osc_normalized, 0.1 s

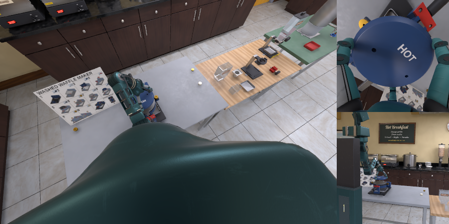R 540 38 193, 0 -2 -100, -42 91 -1, 148, tips 0 -94 147, 81 47 146, -81 47 146. Base. Camera 89 -18 842, 41 -13 -90, -30 -95 0

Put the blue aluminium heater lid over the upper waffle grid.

[-0.001, -0.002, 0.055, 0.000, 0.000, 0.000, -1.00, 0.000, 0.000, 0.000, 0.000, 0.000, 0.000, 0.000, 0.000, 0.000, 0.000, 0.000, 0.000]
